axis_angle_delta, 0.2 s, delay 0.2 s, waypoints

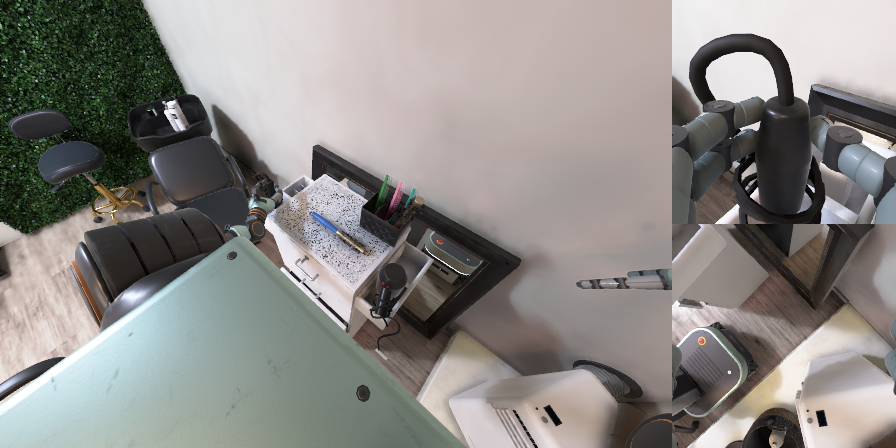R 654 -251 223, 13 37 -92, 75 -64 -15, 126, tips 0 -75 146, 12 74 147, -12 74 147. L 429 686 60, 79 61 -8, 61 -79 -1, 26, tips 0 22 145, 12 -18 146, -12 -22 147. Camera 109 52 699, 44 40 -80, 67 -74 0

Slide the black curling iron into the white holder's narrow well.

right position: 0.0 -0.1 0.0; rotation: 0.75 -0.66 -0.01 0.1
left position: -0.1 0.0 -1.2; rotation: -0.78 0.48 0.39 0.1; gripper: 1.2; thumb: 0.0 -2.6 -1.2; index: 0.0 1.8 -0.7; middle: 0.0 2.2 -0.8
